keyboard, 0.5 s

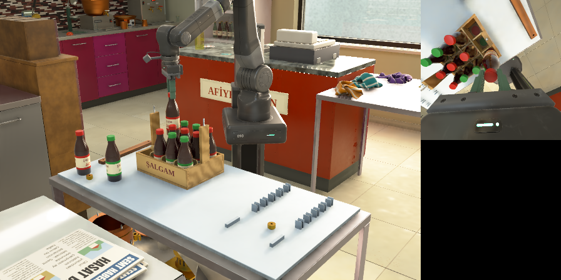R -157 438 1725, 0 100 0, -31 0 95, 27. Base. Camera 724, -1 34 94, 100 2 0

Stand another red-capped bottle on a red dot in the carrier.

> d1 f10 s1 x27
